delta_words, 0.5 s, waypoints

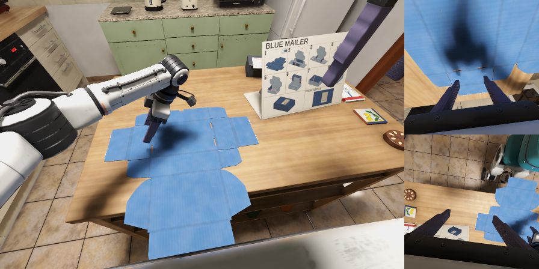R 303 162 271, 0 100 0, -99 0 -15, 128. L -200 449 374, -49 87 -8, 16 0 -99, 72. Base. Head -9 52. Camera 1359, 0 78 62, 100 0 0

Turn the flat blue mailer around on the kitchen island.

R right 0 L left 42 up 22 near 2 tipaway 8 cw 14 tipright 17 close 8 B500500500 E500500
